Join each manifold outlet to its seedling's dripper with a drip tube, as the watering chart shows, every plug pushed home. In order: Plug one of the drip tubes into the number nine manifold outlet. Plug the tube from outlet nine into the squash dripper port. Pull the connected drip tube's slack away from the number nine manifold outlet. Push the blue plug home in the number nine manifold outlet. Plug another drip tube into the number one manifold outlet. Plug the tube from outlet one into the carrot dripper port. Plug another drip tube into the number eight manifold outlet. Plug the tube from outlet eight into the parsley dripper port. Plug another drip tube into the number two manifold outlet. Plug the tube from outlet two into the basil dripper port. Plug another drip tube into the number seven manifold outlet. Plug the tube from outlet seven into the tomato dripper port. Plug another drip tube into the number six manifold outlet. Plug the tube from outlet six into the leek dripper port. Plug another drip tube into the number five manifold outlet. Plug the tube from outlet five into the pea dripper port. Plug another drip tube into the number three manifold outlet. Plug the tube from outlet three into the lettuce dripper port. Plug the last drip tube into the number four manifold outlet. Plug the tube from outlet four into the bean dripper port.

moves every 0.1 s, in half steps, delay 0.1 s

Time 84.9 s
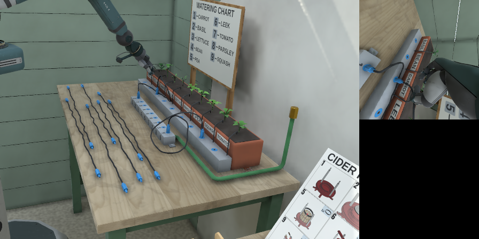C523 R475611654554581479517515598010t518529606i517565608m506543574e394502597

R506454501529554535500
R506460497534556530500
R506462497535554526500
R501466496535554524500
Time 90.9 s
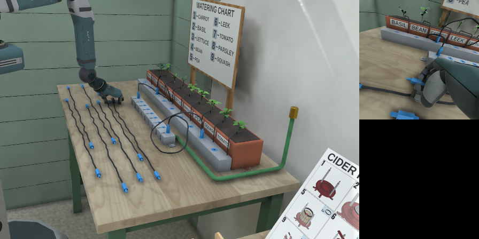C523 R427651646489589544598503518002t518534606i520557607m506544570e395519606

Rm500500497
hold
Rm500500497
R500504500t501510495i502491496m500500497
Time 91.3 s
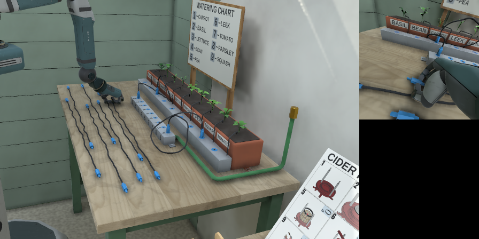C523 R427651646489589544598503518001t518534606i519557606m506544567e395519606

R500494498t501511494i502490495
R501478496t501512494i502489495m500501498
R502456491500500498500t500510495i501491496m500501498
R508436486497498494500t500506497i501494498
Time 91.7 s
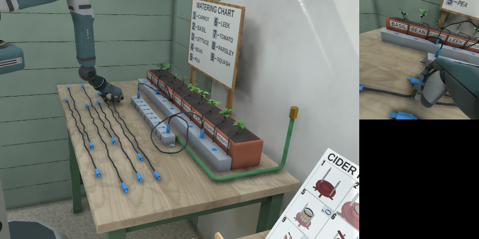C523 R427648645489589544598503518001t518534606i519557607m506544564e395516605

R514420479493490487500t500505498i501495498m500501499
R521406472488482478500t500506497
R526394466482476469500t500507497i501493497
R529388462479474465500t501509496i502492496
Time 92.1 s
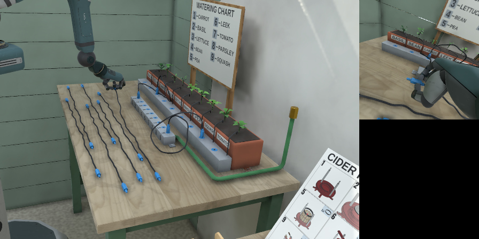C523 R431629640497593537596492527002t518534606i519558608m506545562e392501599

R534388457476474462500t501510495i502491495
R540394452472474461500t501511494i502490494
R548406442468476459500t501512494i501489494
R554420433465478458500
